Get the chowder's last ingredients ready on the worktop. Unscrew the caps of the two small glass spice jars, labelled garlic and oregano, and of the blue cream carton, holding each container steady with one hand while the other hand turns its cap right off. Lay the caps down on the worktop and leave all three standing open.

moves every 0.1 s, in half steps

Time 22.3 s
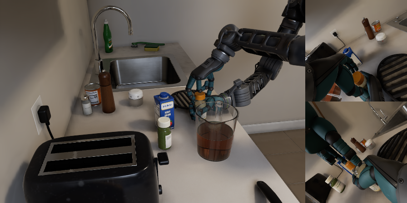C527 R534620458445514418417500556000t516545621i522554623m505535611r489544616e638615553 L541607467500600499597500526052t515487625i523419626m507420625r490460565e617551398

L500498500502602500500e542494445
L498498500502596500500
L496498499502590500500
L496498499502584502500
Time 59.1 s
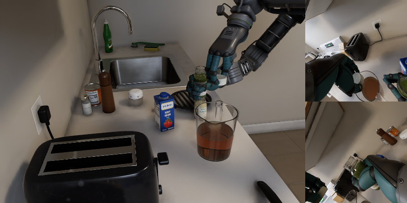C527 R533587439476500403403500524000t516541622i521549623m505546622r488544620e618603553 L544571419500600500567500574032t515478624i524432625m507430625r490457556e635520382

L520518420500538502500
L518520424500538500500
L517522430500538500500e571524458
L513528437500538500500e561526466
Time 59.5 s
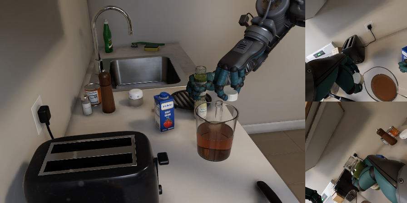C527 R533587439476500403403500524000t516541622i521549623m505546622r488544620e618603553 L549576402500600500586500550032t515478624i524432625m507430625r490457556e649526371

L514534446500536500500e556530471
L511554449500530500500e542532479
L510576455500522500500e538532482
L506594469500516502500e524530488
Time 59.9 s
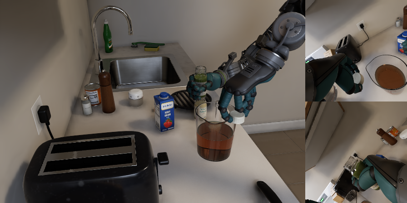C527 R533587438476500403403500524000t516541622i521549623m505546622r488544620e618602553 L551589392500600500595500532032t515478624i524432625m507430625r490457556e659533366

L503604482500512500500e507526495
L501604492500510500500e496524499
L498598498502510500500e489518502
L498590500502510502500
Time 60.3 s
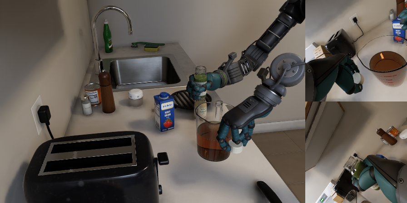C527 R533587439476500403403500524000t516541622i521549623m505546622r488544620e618603553 L552610391500600501597500525032t515478624i524432625m507430625r490457556e659537366

L500580500500508500500
L500566498500506500500
L498554500500506500500
L498544500500504502500
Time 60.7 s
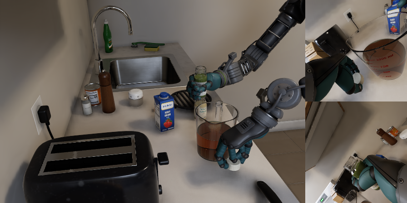C527 R533587438476500403403500524000t516541622i521549623m505546622r488544620e618603553 L552623391500600500598500520032t515478624i524432625m507430625r490457556e656541367

L500534500500504502500
Rt505521491i497478487r500499500 L500520498
hold
L500500500
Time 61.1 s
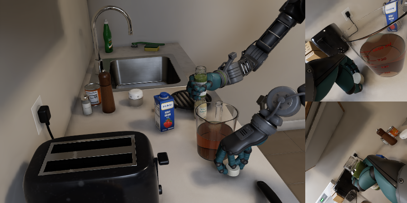C527 R533587438476500403403500524000t516541622i521549623m505546622r488545620e618603553 L552626390499600500598501519032t515478624i524432625m507430625r490457556e655542367

Rr500501500
hold
L500504500
Rr501498499 L500508500
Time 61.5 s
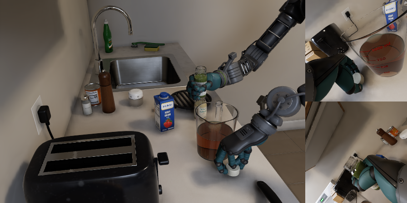C527 R533587438476500403403500524000t516541622i521549623m505547622r488546620e618603553 L552627391499600500598501519032t515478624i524432625m507430625r490457556e655542367

L500510500
L498510500
L498510500
L500508500
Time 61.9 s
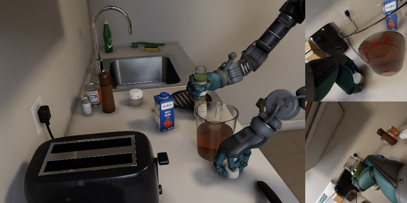C527 R533587438476500403403500524000t516541622i521549623m505546622r489545620e618603553 L551629391499600500598501519032t515478624i524432625m507430625r490457556e655543367

L500500500
hold
hold
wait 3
L502500500t501490498i499506499m500505499
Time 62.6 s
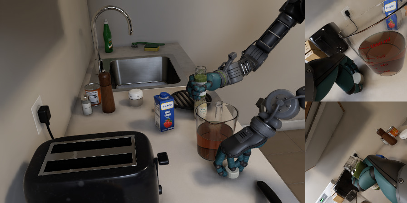C527 R533587438476500403403500524000t516541622i521549623m505547622r489545620e618603553 L551628391500600500598500519032t515478624i524432625m507430625r490457556e655543367

L502500500500498500500t500497500i500502500m500502500
Lt500501500i500499500m500499500
L500496500t500503500i500497500m500497500
L500468500t500505500i500493500m500494500
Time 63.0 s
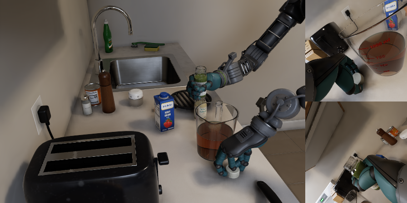C527 R533587439476500403403500524000t516541622i521549623m505546622r489545620e618603553 L552628391500600500598500520037t515480624i524429626m507427626r490457556e655543367

L500432500t500512500i500486500m500488500r500502505
L498402500500502500500t500508500i500489500m500491500r500501505
L500390500500506498500i499494500r500500506
L500382502500510498500r500501506
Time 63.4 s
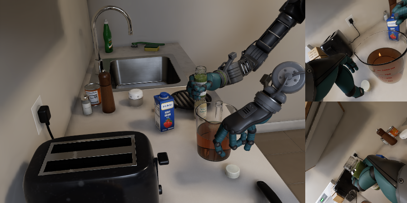C527 R533587439476500403403500524000t516541622i521549623m505546622r489545620e618603553 L552608391500600500599500517056t514489624i524417626m507417626r490458562e659539366

L501382504500514500500e517474497
L501382508498516500500e513474498
L497386516498516500500r500500501e502472502
L492396533500518500500
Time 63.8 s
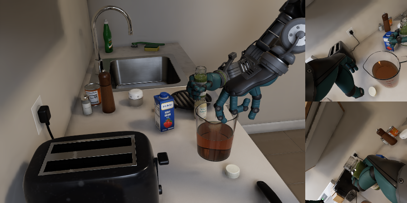C527 R533587438476500403403500524000t516541622i521549623m505546622r489545620e618603553 L551584393500600500600500506057t514489624i523417626m507417626r490460566e662534365

L487408552500522500500
L483428574500530498500
L478446591500536498500
L475464603500536500500e447472525
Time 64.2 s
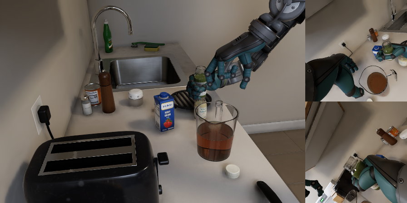C527 R533587438476500403403500524000t516541622i521549623m505546622r489545620e618603553 L547570409501600500599499485057t514489624i523417626m507417626r490460566e655529368

L474474609500536500500e442472530
L474476611500536500500e439478534
L472478611500534500500e436482539
L473476607502532500500e438484542
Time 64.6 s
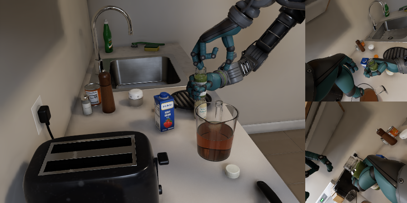C527 R533587438476500403403500524000t516541622i521549623m505546622r489545620e618603553 L541565432501600499592499461057t514489624i523417626m507417626r490460566e643524375

L476480601502532500500e441482544
L481498586500528500500e451492538
L484518566500520502500
L491538539502510500500
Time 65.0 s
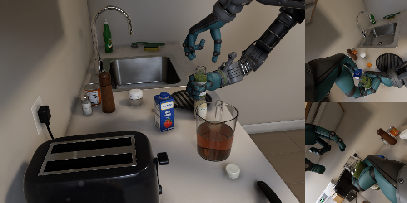C527 R533587439476500403403500524000t516541622i521549623m505546622r489545620e618602553 L538565447500600500584499446057t514489624i523417626m507417626r490460566e632523383

L495548515500504500500
L498548502
L500540500
L500522500
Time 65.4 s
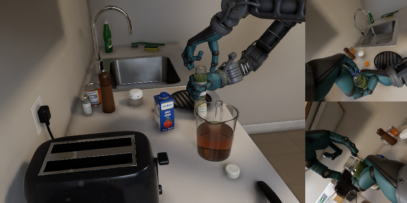C527 R533587439476500403403500524000t516541622i521549623m505546622r489545620e618602553 L537575449500600499583499445057t514489624i523417626m507417626r490460566e631526383

L500508500
hold
hold
Lt501495500i500504499m499506499
hold
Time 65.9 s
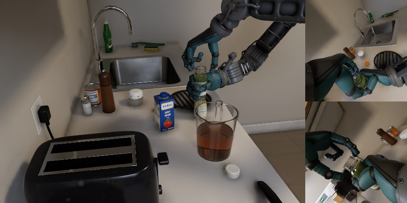C527 R533587439476500403403500524000t516541622i521549623m505546622r489545620e618602553 L537575449500600500583499445052t515487624i523420625m506420625r490460566e631527383

Lt500495500i500505500m500505500
Rt506522491 Lt500496500i500504500m500505500
Lt500496500i500504500
Lt500496500i500504500m500505500
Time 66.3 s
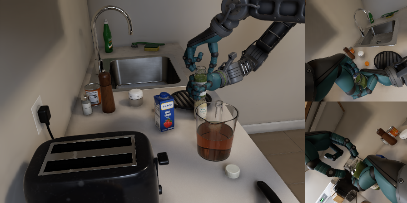C527 R533587439476500403403500524000t516541622i521549623m505546622r489545620e618602553 L537575449500600500583499445041t515482624i523425625m506426625r490460566e631527383

Lt500496500i500504500m500505500
Lt500496500i500504500m500505500
Lt500496500i500504500m500505500
Lt500496500i500504500m500505500
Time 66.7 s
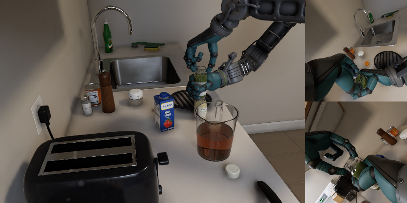C527 R533587438476500403403500524000t516541622i521549623m505546622r489545620e618602553 L537575449500600500583499445031t515477624i523430625m506432625r490460566e631527383

Lt500496500i500504500m500499500
Lt500496500i500504500m500499500
Lt500499500i500499500m500502499
Lt500494499i500502500m500505499r500500499
Lt501490497i500505499m500507498r500500497
Lt500492498i500505499m500505499
Lt500491498m500506498r500500497
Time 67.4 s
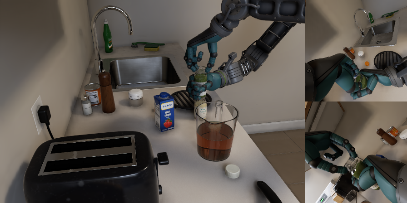C527 R533587438476500403403500524000t516541622i521549623m505546622r489545620e618602553 L537575449500600500583499445027t515474624i524432625m506432625r490460563e631527383

Lr500500497
Lt501490498i499504499
Li499505499r500500497
hold
Rt503511496i498489495m500499499r500499500 Lm500506498r500499497
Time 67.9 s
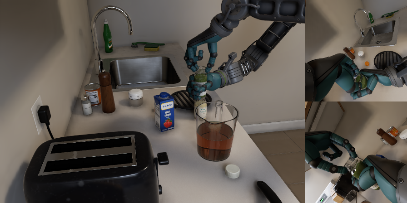C527 R533587438476500403403500524000t516541622i521549623m505546622r489545620e618603553 L537575449500600500583499445026t515474624i524432625m506432625r490460559e631527383

Rt500501500i500499500m500499500r500499500e493498505 Lt501489497
Rt500498500i501502500m500502500r500502500 Lr500499498
Rt500496500i501503499m500505500r500504500 Lm500507498r500499499
Rt500489501i501512500m500513501r499520503 Li499506498r500499499
